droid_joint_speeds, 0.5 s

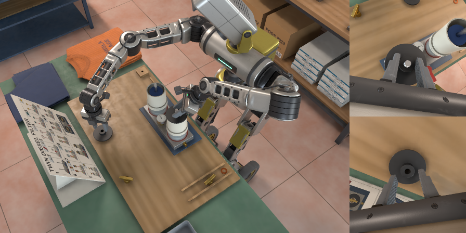R joints 93 27 -108 50 103 -79 -11, 596 -256 71, 0 0 -100, -52 85 0, 43. L joints 134 26 -117 130 -96 40 62, 361 -16 213, 39 -44 -81, -75 -66 0, 31. Torso joints 344. Base. Camera 849 550 1262, -37 -43 -82, -74 67 -2

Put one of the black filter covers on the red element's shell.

[0.00, 0.00, 0.00, 0.00, 0.00, 0.00, 0.00, 0.61, 0.00, 0.00, 0.00, -0.01, 0.02, 0.01, -0.01, 0.61, 0.000, 0.000, 0.000, 0.000]
